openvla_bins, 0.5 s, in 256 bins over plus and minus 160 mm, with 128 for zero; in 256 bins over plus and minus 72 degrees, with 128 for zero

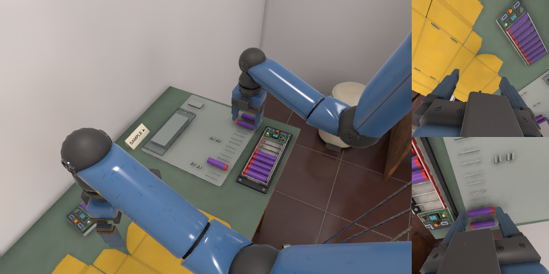R 135 -58 966, 3 67 74, -87 -35 35, 70. L -178 174 619, 3 68 74, 2 -74 68, 94. Camera 717, -3 -67 -74

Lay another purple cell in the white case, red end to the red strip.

127 132 132 128 129 129 190 128 128 128 128 128 128 255
